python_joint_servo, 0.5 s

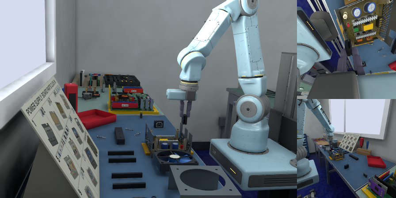R joints 46 9 65 135 -26 48 -69, 363 71 138, 1 -1 -100, 100 -8 1, 13. Torso joints 457. Base. Camera 693 1067 411, -18 -96 -21, -98 17 6
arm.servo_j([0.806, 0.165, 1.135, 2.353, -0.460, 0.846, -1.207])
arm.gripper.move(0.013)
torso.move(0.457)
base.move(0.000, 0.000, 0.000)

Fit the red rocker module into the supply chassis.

arm.servo_j([0.676, 0.199, 1.136, 2.374, -0.500, 0.806, -1.101])
arm.gripper.move(0.000)
